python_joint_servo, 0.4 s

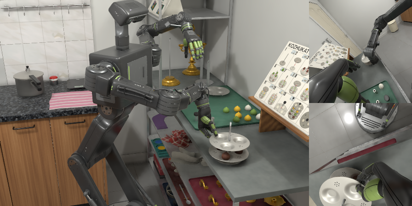R joints 77 -7 -97 85 52 -98 -70, 469 61 85, 86 -32 -40, -40 6 -91, 0, tips 16 43 122, 23 55 125, 6 56 124, -10 43 56, -22 42 51. L joints 78 130 -44 133 145 -69 -30, 214 330 355, 13 -12 -98, -73 66 -18, 96, tips 15 12 123, 21 -106 124, 4 -106 125, -13 -107 122, -28 -104 102. Torso joints 457. Base. Camera 942 -1270 800, -47 80 -37, 86 51 -1
right.servo_j([1.351, -0.119, -1.691, 1.482, 0.911, -1.717, -1.221])
right.gripper.move(0.000)
right.move_thumb(0.016, 0.043, 0.122)
right.move_index(0.023, 0.055, 0.125)
right.move_middle(0.006, 0.056, 0.124)
right.move_ring(-0.010, 0.043, 0.056)
right.move_little(-0.022, 0.042, 0.051)
left.servo_j([1.367, 2.272, -0.766, 2.327, 2.537, -1.200, -0.519])
left.gripper.move(0.096)
left.move_thumb(0.015, 0.012, 0.123)
left.move_index(0.021, -0.106, 0.124)
left.move_middle(0.004, -0.106, 0.125)
left.move_ring(-0.013, -0.107, 0.122)
left.move_little(-0.028, -0.104, 0.102)
torso.move(0.457)
base.move(0.000, 0.000, 0.000)

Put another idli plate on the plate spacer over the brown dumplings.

right.servo_j([1.320, -0.115, -1.683, 1.476, 0.881, -1.715, -1.234])
right.gripper.move(0.001)
right.move_thumb(0.016, 0.040, 0.122)
right.move_index(0.023, 0.058, 0.125)
right.move_middle(0.006, 0.059, 0.124)
right.move_ring(-0.011, 0.043, 0.056)
right.move_little(-0.021, 0.042, 0.051)
left.servo_j([1.368, 2.273, -0.771, 2.329, 2.535, -1.198, -0.521])
torso.move(0.458)
